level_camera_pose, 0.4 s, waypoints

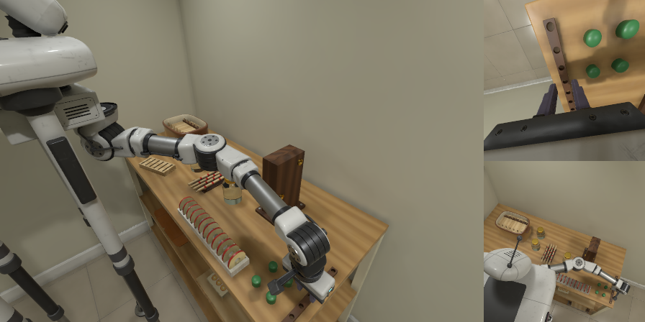R 143 592 313, 14 98 11, -64 0 77, 28. Base. Camera 1456, -2 53 85, 100 4 0
R536648328514598511436500577028 B500500500

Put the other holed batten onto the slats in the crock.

R536659328514598511436500577000
